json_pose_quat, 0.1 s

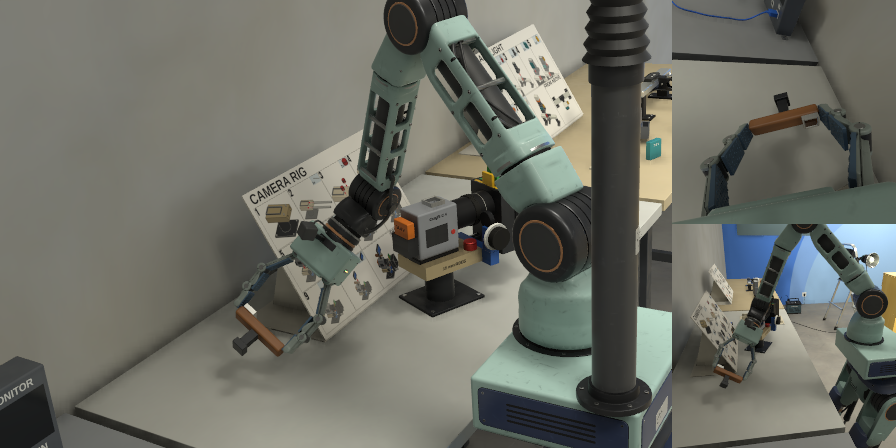R 542 28 106, 46 60 -66, 85 -9 51, 104. Base. Camera -418 1164 870, 53 -76 -38, -84 -54 -10
{"arm": {"position": [0.542, 0.028, 0.106], "rotation": [0.036, -0.613, -0.672, -0.413], "gripper": 0.104}, "base": [0.000, 0.000, 0.000]}

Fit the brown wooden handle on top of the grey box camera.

{"arm": {"position": [0.537, 0.032, 0.121], "rotation": [-0.001, -0.519, -0.763, -0.386], "gripper": 0.093}}
